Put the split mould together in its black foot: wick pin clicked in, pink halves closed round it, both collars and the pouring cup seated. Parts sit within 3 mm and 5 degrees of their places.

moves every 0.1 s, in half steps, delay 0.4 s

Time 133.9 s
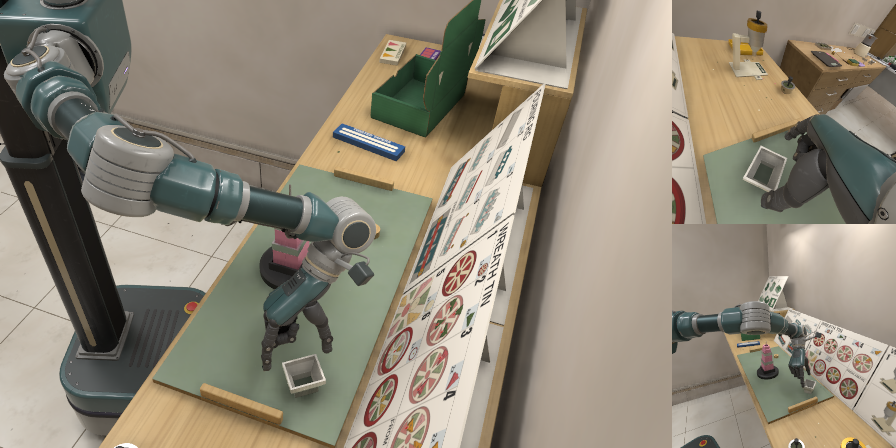C543 R491702387509595469405498468058t515497624i515596626m506544574r490540566l479539560e439623405

R500508500t500506500i500497499
R501518496i500496500
R500520494t500505500i500494500e504524501
R501518496t500505500i500494500e502526499
R499516496500502500500t500505500i500495500
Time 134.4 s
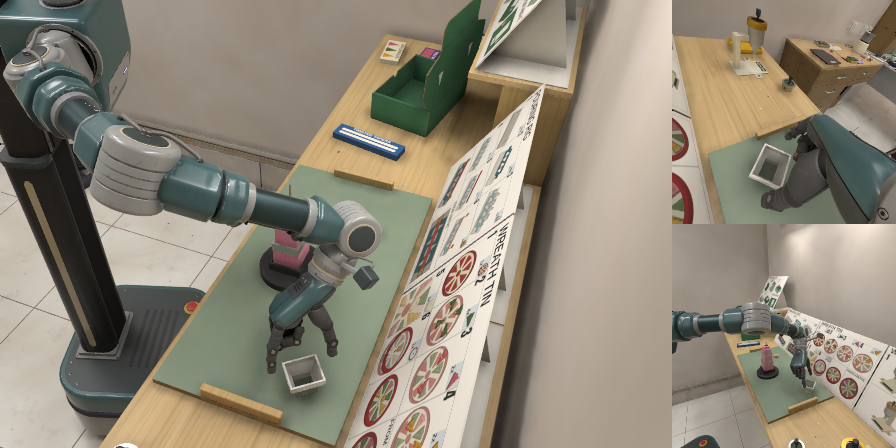C543 R492703387509595469405499469057t515498624i515595626m506544574r490540566l479539560e440623406

R499512498t500505500i500494500
R500506500t500505500i500494500
Rt500504500i500495500
Rt500504500i500495500
Rt500504500i500495500
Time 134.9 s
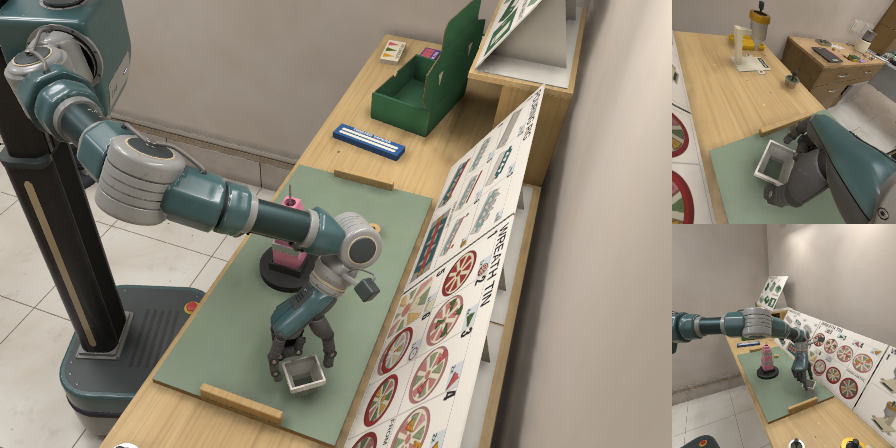C543 R493708385508595469405498470044t515507624i515587625m506544574r490540566l479539560e441628406

Rt500501500i500498500
Rt500506500i500493500m500500499r500500498l500500499
Rt501512499i501488499m500500497r500500497l501500497
Rt501515499i501486499
Rt501516498i501485498m500500497r500500497l501501497
Rt501516498m500500497r500500497
Rm500500497l500500498
Rm500500497r500500497l500500498
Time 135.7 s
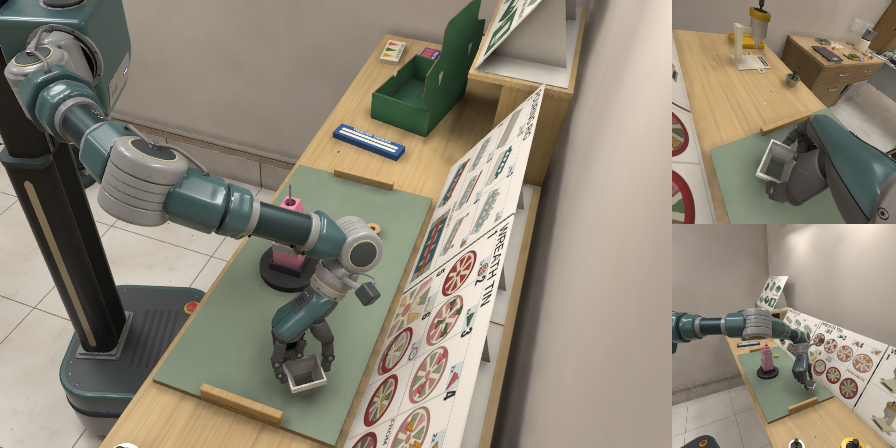C543 R493709385508595469405498470035t515512624i515579625m506544573r490540565l479539558e441628406

R499494503
R499478503m500500497r500501497l500501498
R498458507500498500500
R495438523500492500500m500500497r500501498l500501498
R490426541500484500500
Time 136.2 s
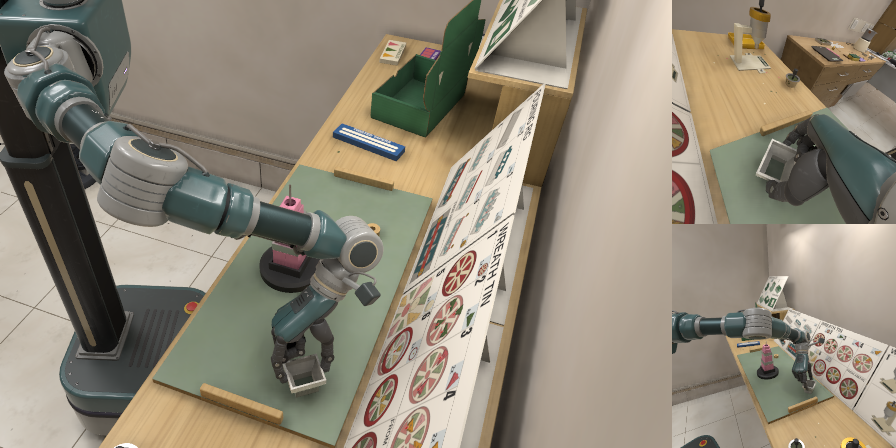C543 R493708385508595469405498470034t515513624i515579625m507544568r490540561l479540555e441628406

R488422561500476500500
R486424574500470500500t500515498m500501499r500501499l500501499
R487426580500468500500
R486426580500468500500
R486426580498466501500e493462504
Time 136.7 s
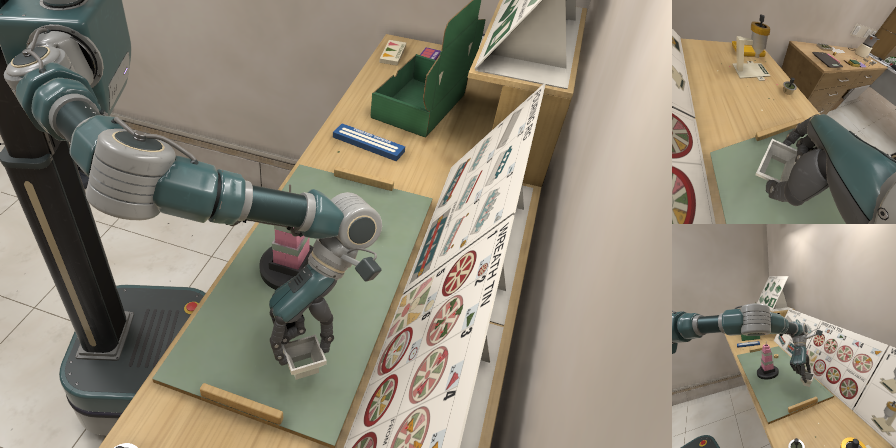C543 R492698389510595469406499465034t515513624i514579625m507544564r490541557l478541552e438623404

R486428582498466501500e496462508
R486428582500468500500e499464511
R486428580501468502500e499456515
R486426580501468502500e500448521
R486428582500466500500e500444525
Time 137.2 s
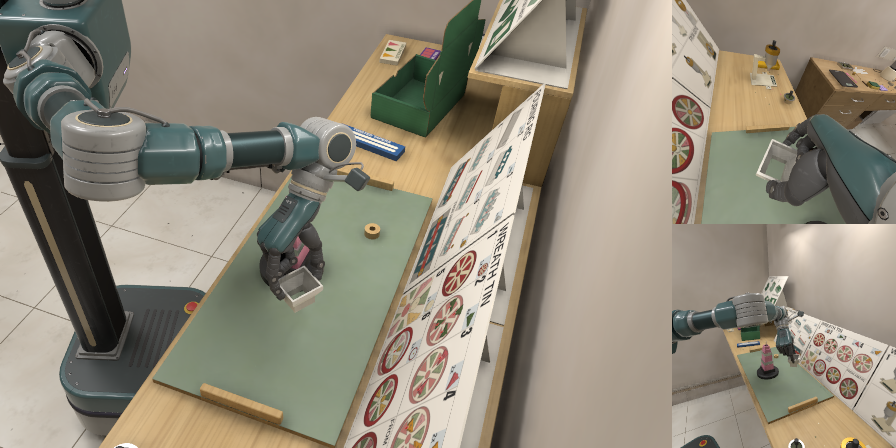C543 R490679408519595473420499440034t515513624i515579625m507545563r490542556l478542551e433613403

R487434586500466500500e501442529
R486442588500468500500e502434539
R484458589500470500500e506438544
R484480583500472500500e506444546
R490518556501480502500e512474532
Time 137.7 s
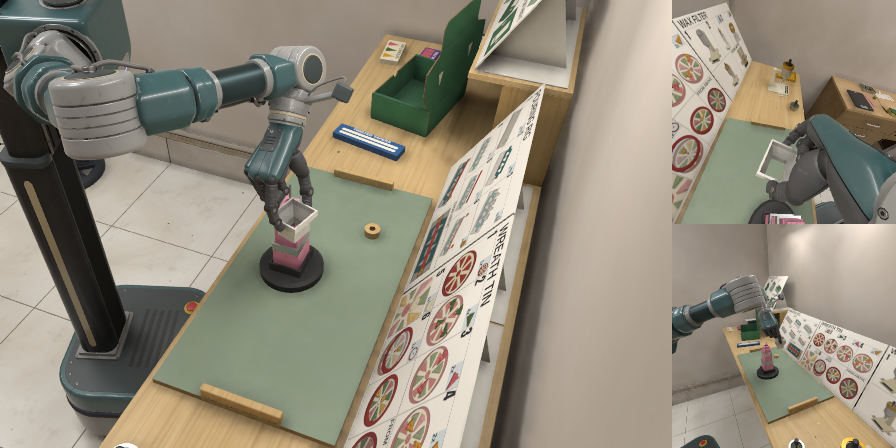C543 R488660429526595480441499419034t515513624i515579625m507545563r490542556l478542551e433601407

R495548525e517504514
R497558505e519522500
R498546501e514518498
R497524503
R497508503
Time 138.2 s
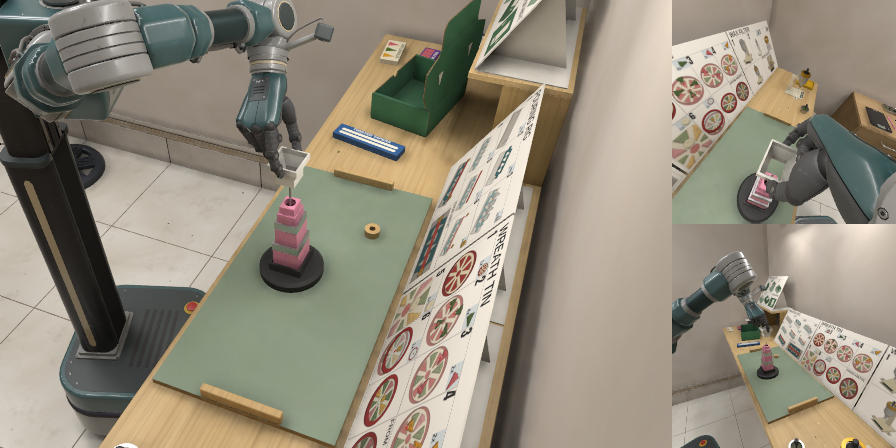C543 R486653449530594487463499407034t515513624i515579625m507545563r490542556l478542551e435587418

hold
hold
R499510503499502498500
R497520503
R497526503499502498500
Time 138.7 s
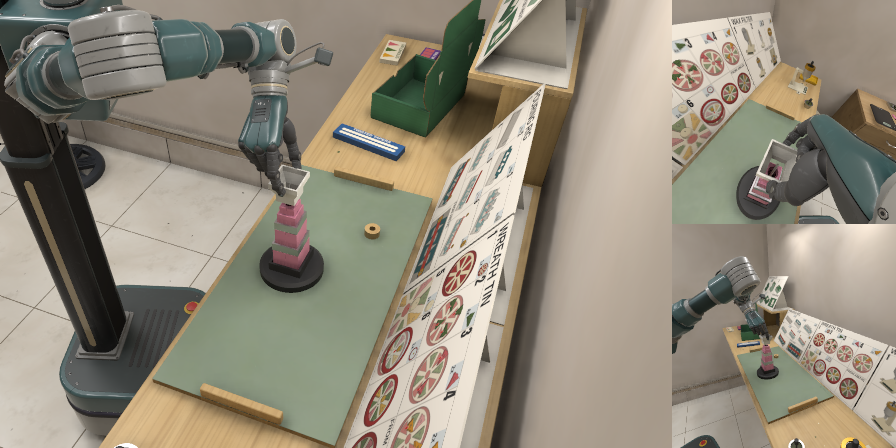C543 R486663449530595487463499407034t515513624i515579625m507545563r490542556l478542551e438590419

R499522503
R498520501
R498518501
R497512503
hold
